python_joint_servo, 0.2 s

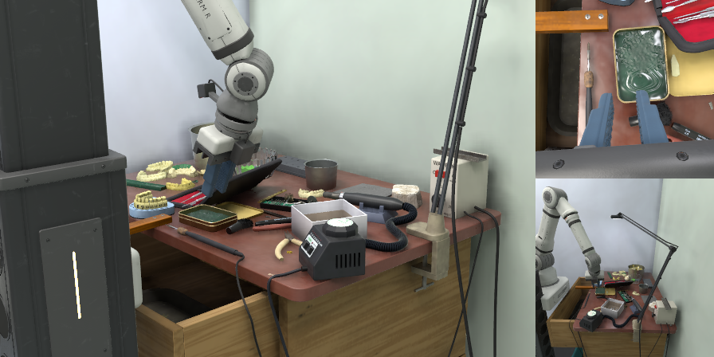R joints 107 21 130 31 45 36, 38 -358 83, 41 7 -91, 20 -98 1, 22. Torso joints 421. Base. Camera -1098 339 469, 78 -56 -27, -58 -81 -2
arm.servo_j([1.864, 0.364, 2.269, 0.547, 0.791, 0.634])
arm.gripper.move(0.022)
torso.move(0.421)
base.move(0.000, 0.000, 0.000)

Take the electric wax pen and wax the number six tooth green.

arm.servo_j([1.893, 0.384, 2.408, 0.717, 0.734, 0.480])
